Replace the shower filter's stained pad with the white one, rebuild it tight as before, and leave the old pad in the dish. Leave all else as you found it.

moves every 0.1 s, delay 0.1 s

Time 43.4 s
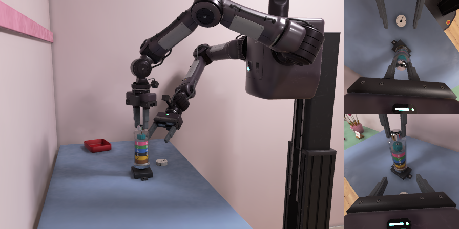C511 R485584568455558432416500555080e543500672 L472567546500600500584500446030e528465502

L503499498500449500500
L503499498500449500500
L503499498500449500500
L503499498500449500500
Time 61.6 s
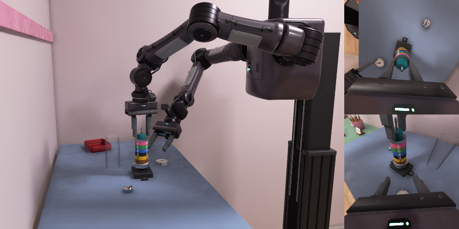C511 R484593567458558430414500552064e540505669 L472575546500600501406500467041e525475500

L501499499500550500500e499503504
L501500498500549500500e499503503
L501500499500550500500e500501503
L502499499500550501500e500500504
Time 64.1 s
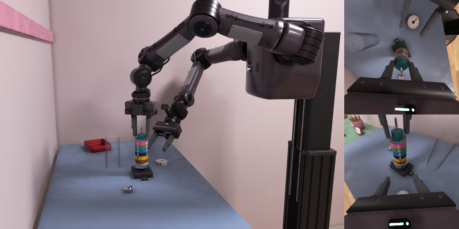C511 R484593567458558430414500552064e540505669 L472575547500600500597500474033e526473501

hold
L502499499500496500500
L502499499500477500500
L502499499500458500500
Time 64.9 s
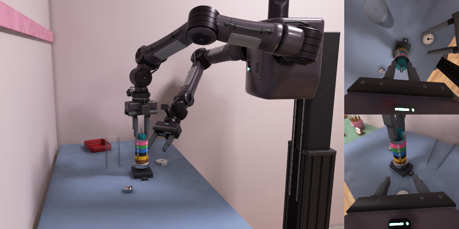C511 R484593567458558430414500552064e540505669 L472575547500600500584500555031e524478498

L503499499500448500500
L503499499500447500500e499508501
L503499499500448500500e500501503
L503499499501448500500e500500502
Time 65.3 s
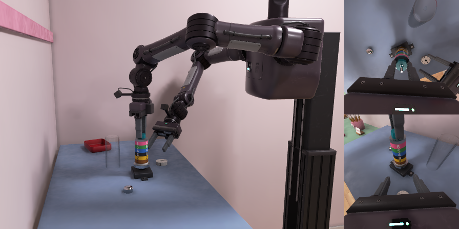C511 R484593567458558430414500552064e540505669 L472575546500600500518500598031e524483497

L503499500501448500500e500501502
L503499500500448500500e500501504
L503499500501448500500e500499503
L503499500501448500500
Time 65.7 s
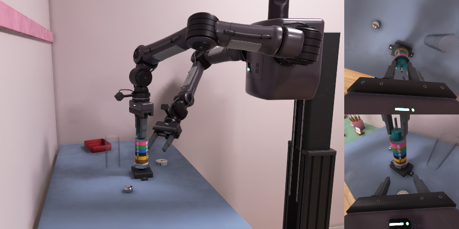C511 R484593567458558430414500552064e540505669 L472575546500600500441500581031e524483497

L503499500501448500500e499504503
L503499500501448500500e500498505
L502498501501448500500
L502498501501448500500e500501503
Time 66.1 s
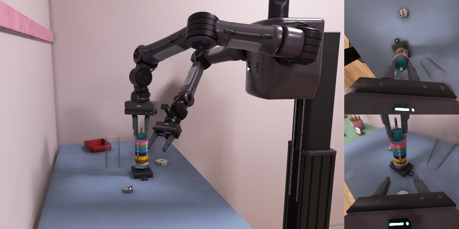C511 R484593567458558430414500552064e540505669 L472575546500600500400500503031e524484497

L502498501501448500500e500498505
L502498500501448500500e500499503
L502497500501447500500e500500502
L501497500500448500500e500501503
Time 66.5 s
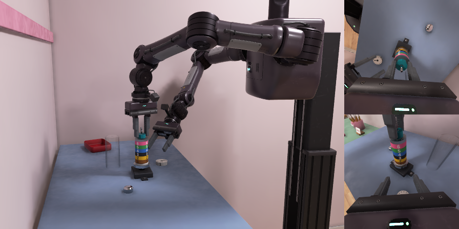C511 R484593567458558430414500552064e540505669 L472575546500600500422500438031e524482497

L501497500500448500500e500501502
L501496500501447501500e499502503
L501496500500447500500e499506502
L501496500500451500500e499509502
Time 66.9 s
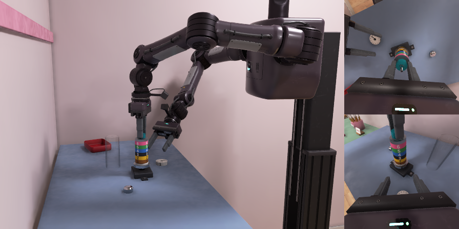C511 R484593567458558430414500552064e540505669 L472575546500600500491500400031e524483497

L501496500500470501500e500505500
hold
hold
hold
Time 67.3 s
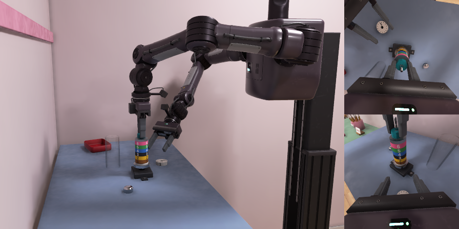C511 R484593567458558430414500552064e540505669 L472575546500600500527500404031e523485496

L501496499500500500510
hold
hold
hold
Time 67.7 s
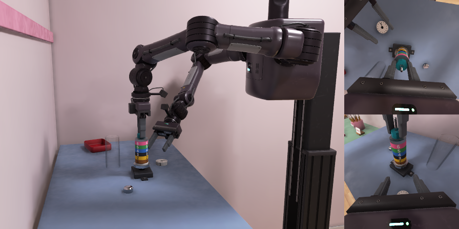C511 R484593567458558430414500552064e540505669 L472574547500600500528500404036e523485496

L502500499500504500500
L502501498500521500500
L502500498500540500500
L502500499500549501500
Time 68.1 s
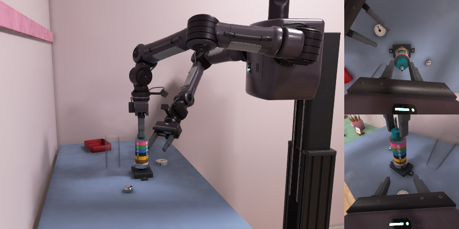C511 R484593567458558430414500552064e540506669 L472574547500600500505500400041e524484496

L502500499500550501500e501489508
L502499499500550500500
L501499499500550500500
L501500499500550500500e503487509
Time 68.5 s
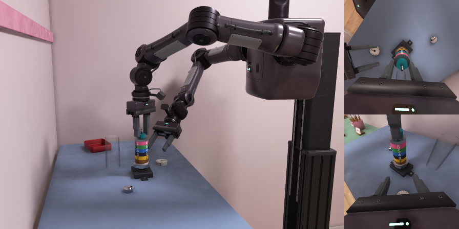C511 R484593567458557430414500552064e540505669 L472574547500600501434500425041e524479498

L501499499500550500500
L502499499500550501500
L502500499500549501500e501496505
L501499498500549500500e500501503
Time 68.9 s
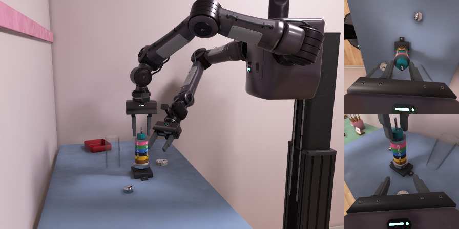C511 R484593567458557430414500552064e540505669 L472574547500600500400500493041e526473501

L501499499500550500500e499504502
L502500499500550500500e499504502
L502500499500550500500e500502503
L501499499500550501500e500501504
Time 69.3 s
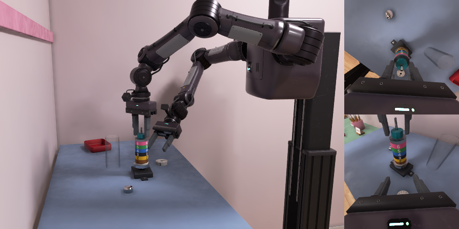C511 R484593567458558430414500552064e540505669 L472575546500600500423500564041e526473501

L501499499500550501500e499503503
L502499499500550500500e499504502
L502500499500550500500e499504502
L501500499500550500500e500502503
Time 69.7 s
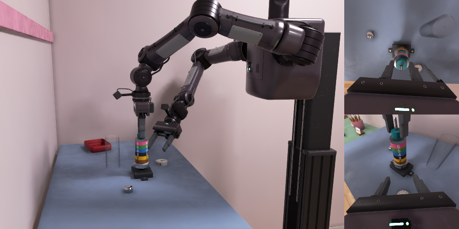C511 R484593567458558430414500552064e540505669 L472575546500600500500500600041e526473501

L501499499500550500500e500500504
L502499499500550501500e499502503
L502499499500550501500e499503502
L502500499500550500500e499504502
